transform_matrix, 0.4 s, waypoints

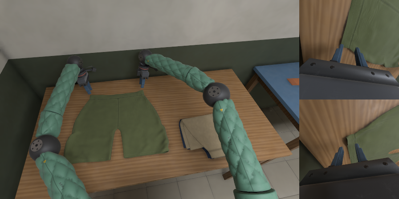R 976 56 73, -25 16 -95, -97 -9 24, 36. L 969 412 75, -25 -17 -95, -97 2 25, 36. Base. Camera 205 163 913, 59 -13 -79, -17 -98 3
right matrix: 0.049 -0.967 -0.251 0.976 -0.982 -0.092 0.164 0.056 -0.182 0.239 -0.954 0.073; gripper: 0.036
left matrix: 0.024 -0.969 -0.247 0.969 -0.985 0.019 -0.170 0.412 0.169 0.247 -0.954 0.075; gripper: 0.036
base: 0.000 0.000 0.000

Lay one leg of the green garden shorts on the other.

right matrix: 0.387 -0.901 -0.194 0.971 -0.910 -0.407 0.074 0.049 -0.146 0.148 -0.978 0.086
left matrix: 0.349 -0.929 -0.124 0.875 -0.935 -0.335 -0.119 0.315 0.069 0.157 -0.985 0.118
